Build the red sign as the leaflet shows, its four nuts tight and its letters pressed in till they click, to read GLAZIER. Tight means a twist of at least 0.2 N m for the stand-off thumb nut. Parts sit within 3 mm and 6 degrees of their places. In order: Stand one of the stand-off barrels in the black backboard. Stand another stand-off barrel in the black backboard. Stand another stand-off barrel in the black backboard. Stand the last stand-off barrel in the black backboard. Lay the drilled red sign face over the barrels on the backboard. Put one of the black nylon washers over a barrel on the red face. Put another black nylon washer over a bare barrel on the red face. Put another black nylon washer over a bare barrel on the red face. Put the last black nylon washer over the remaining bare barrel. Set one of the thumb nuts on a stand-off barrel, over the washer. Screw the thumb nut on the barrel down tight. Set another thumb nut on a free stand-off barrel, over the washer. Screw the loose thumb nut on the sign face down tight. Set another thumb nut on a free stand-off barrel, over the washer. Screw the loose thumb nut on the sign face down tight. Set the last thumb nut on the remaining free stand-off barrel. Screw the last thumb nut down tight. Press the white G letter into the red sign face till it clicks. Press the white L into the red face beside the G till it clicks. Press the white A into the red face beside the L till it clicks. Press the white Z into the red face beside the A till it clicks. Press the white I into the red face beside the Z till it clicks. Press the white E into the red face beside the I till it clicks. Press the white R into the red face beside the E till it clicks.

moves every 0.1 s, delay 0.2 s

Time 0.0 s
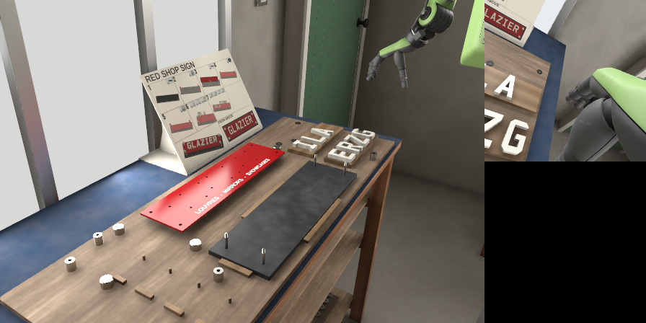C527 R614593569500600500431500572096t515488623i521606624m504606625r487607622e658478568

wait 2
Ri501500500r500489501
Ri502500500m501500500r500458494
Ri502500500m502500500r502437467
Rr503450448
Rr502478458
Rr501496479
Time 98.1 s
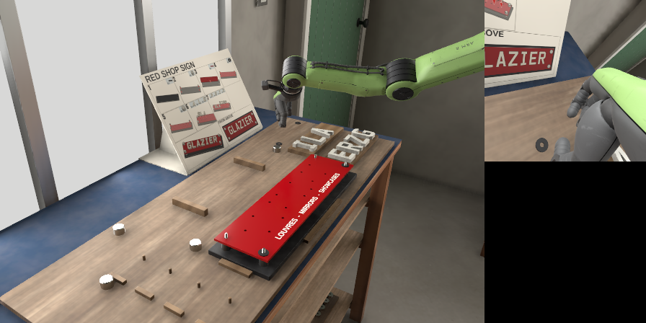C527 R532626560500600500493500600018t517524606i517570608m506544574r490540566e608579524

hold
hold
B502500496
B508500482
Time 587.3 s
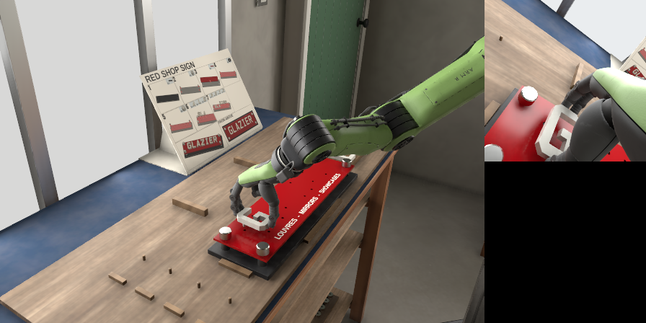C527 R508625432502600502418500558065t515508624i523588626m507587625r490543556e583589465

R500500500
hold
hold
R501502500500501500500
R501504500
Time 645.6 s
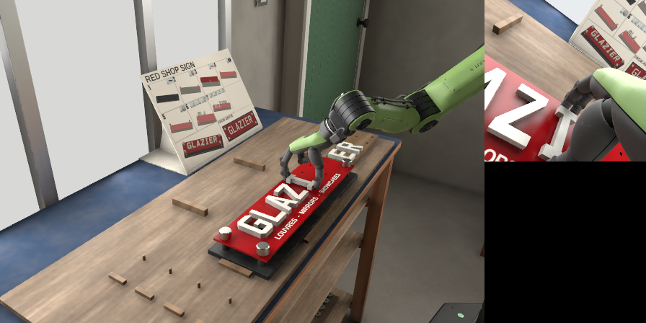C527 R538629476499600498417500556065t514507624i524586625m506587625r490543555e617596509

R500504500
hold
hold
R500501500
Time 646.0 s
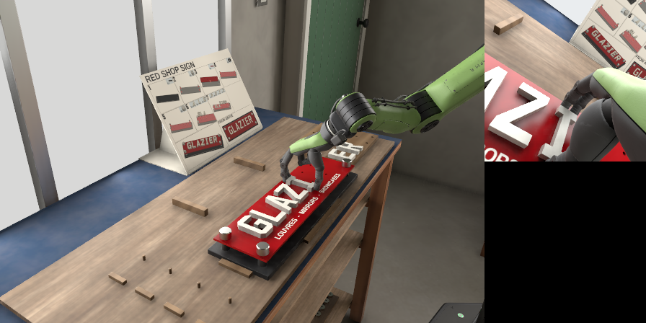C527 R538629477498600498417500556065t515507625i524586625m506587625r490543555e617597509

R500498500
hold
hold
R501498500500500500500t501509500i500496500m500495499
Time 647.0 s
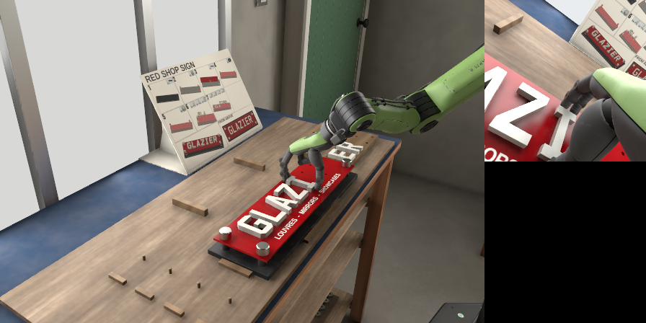C527 R538629477499600498417500556072t515503625i524590625m507590625r490543555e617597509

Rt500497500r500499505
R500496500r500499505
R500490500500501500500r500499505
R502482497501501499500r500499504
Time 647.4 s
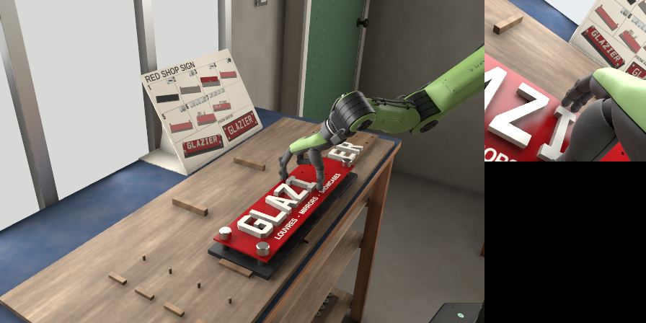C527 R538628477499600498417500556081t515499625i524594625m507595625r490542561e617596509

R504475493501498499500r500499503
R508478487501494499500r500499502
R512488482501490499500
R510497484501490499500
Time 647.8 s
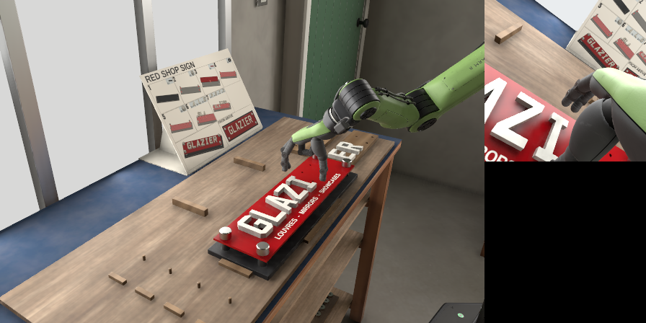C527 R540619473499600499416500554081t515498625i524594625m507595625r490540565e615595507

R505501492
R501501497
hold
hold
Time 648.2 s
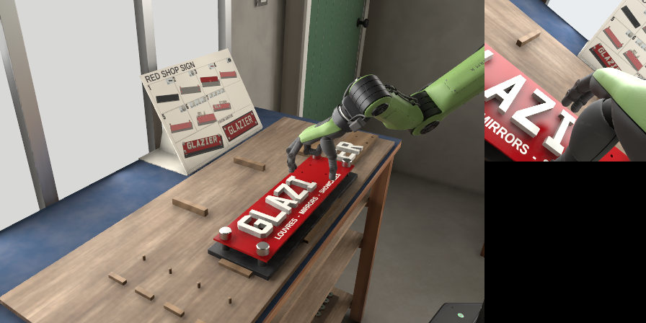C527 R543619469500600500411500546081t515498625i524594625m507595625r490540566e616596506

hold
B499500499
B492500494
B478500485
B463501474
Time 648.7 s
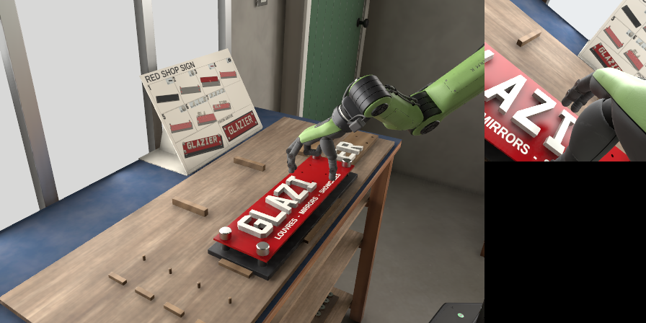C527 R543619470501600500411500546081t515498625i524594625m507595625r490540566e617596507

B452502465
R503497504 B446502461
B445502462
B449502465
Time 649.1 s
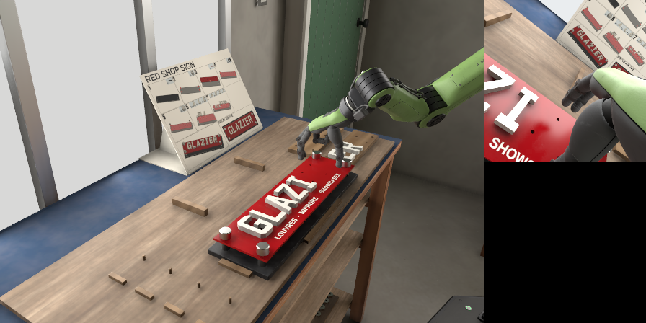C527 R553619492501600500415501552081t515498625i524594625m507595625r490540566e629596523

B458501471
B470501480
B485500489
R498502497
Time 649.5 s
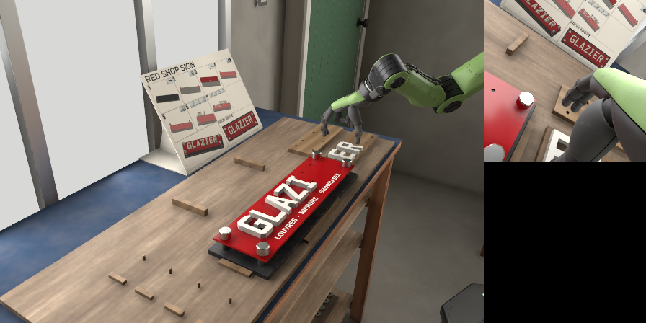C527 R575618527500600500421500562081t515498625i524594625m507595625r490540566e654596550

hold
hold
hold
hold
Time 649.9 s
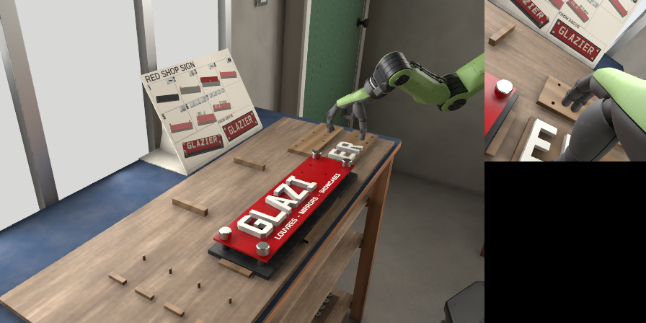C527 R576619529501600500422500563081t515498625i524594625m507595625r490540566e655596551

hold
hold
R498520501500498500500
R498538503500495500500
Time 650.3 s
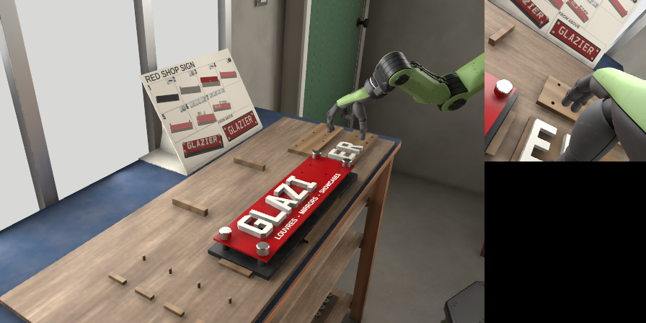C527 R576619529500600500422500563081t515498625i524594625m507595625r490540566e655596551

R500540503500494500500
R500532501500494501500
R500518499
hold
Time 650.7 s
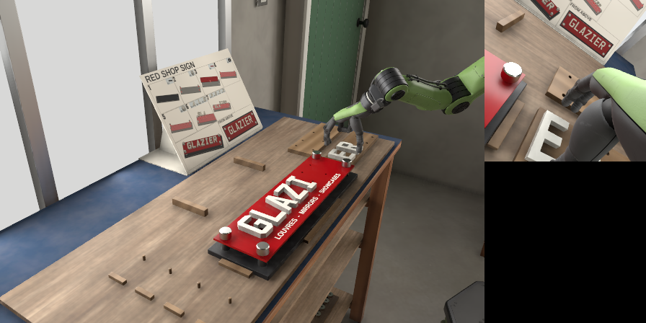C527 R576631530501600500419500558081t515498625i524595625m507595625r490540566e659599552

R500500499500500500500
hold
Rt500503500i499495500m500496500
Rt500511500i499494500m500490500
Ri500494500m500495500
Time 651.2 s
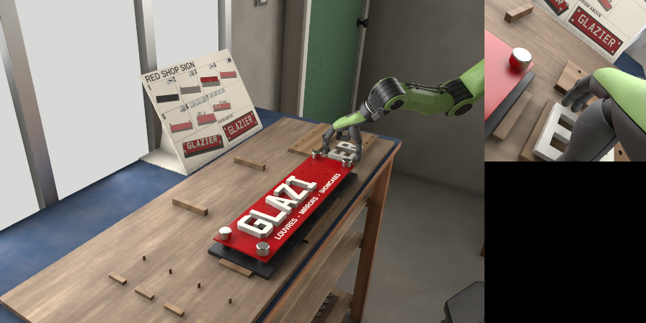C527 R576636530500600500417500555081t515499625i524594625m507595625r490540566e661601552

Rt500504500i500494500m500495500
Rt500503500i500497500
Rt501516499i499491500m499490499r500500498
Rt502530497i499487500m499486498r500500497
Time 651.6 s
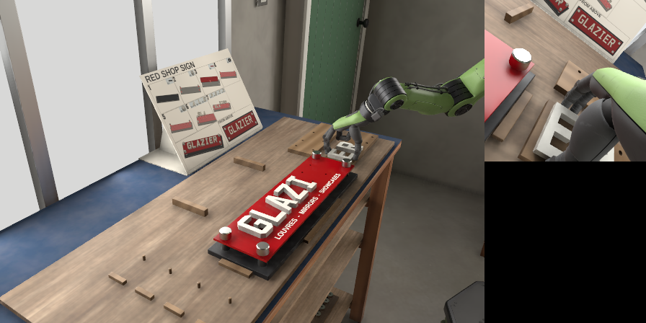C527 R576636530500600500417500555068t515506625i524588625m507589625r490540566e661601552

Rt502531496i499486499
Rt501529496i499485499m500485497r500500497
Rt501525497i499486499m500486498r500500497
Rt501523498i500487500m500487498
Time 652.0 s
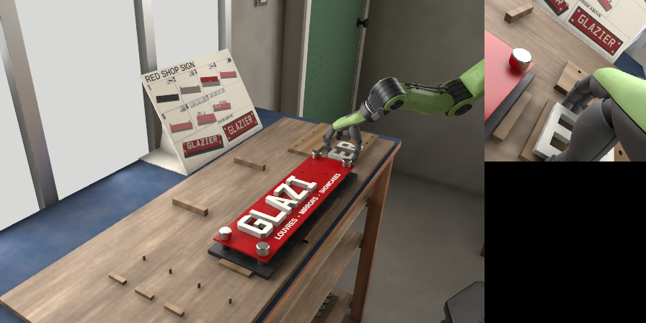C527 R576636530500600500417500555064t515508625i523587625m506587625r490540563e661601552

Rt501521498i500489500m500489499r500501497
Rt500519499i500490500m500490499
R501499500t500518499r500501497
R500494500501500500500r500501497
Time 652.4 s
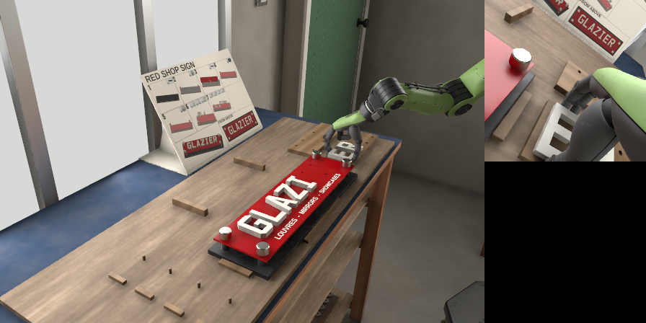C527 R576636530500600500417500555065t515507625i524587625m507587625r490541559e661601552

R500488500t501519499
R500478499501502499500t501520498r500501499
R500471500501504499500
R498469504500508500500
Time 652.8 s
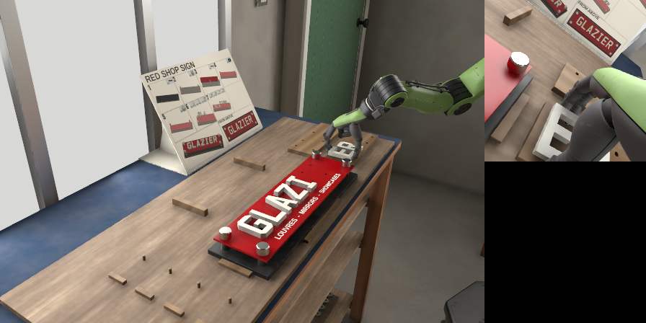C527 R576632530500600501417500556065t515507625i524586625m507587625r490542556e659599552

R497472510499511501500
R494482516499513501500t501519499i499491500
R493493519499512500500
R495499514500508500500t501517499m499491499
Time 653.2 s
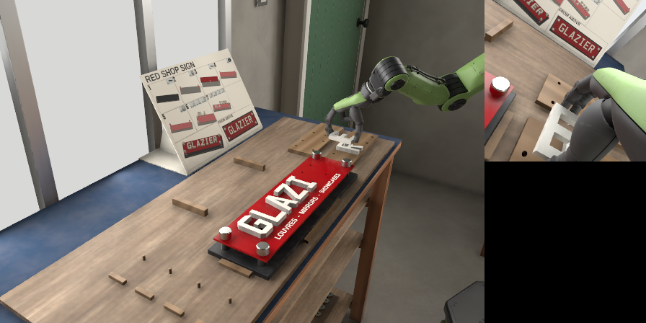C527 R575621532500600501424500564065t515507624i524586625m507587625r490543556e655596552

hold
hold
hold
B504500504
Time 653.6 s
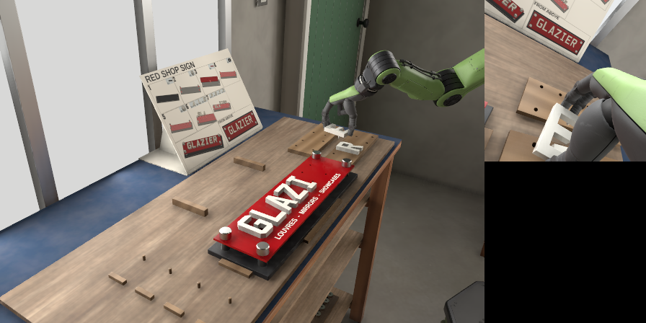C527 R573619537500600500432500573065t515507624i524586625m506587625r490543556e653593553

B516500514
B532501528
R496502496 B544502540
R496502494 B550502544
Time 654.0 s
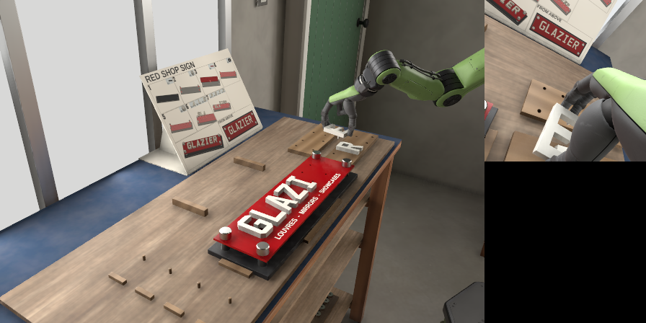C527 R569618531499600500430500572065t515507624i524586625m506587625r490543556e645593545

B548502541
B540501535
B525501522
R502498503
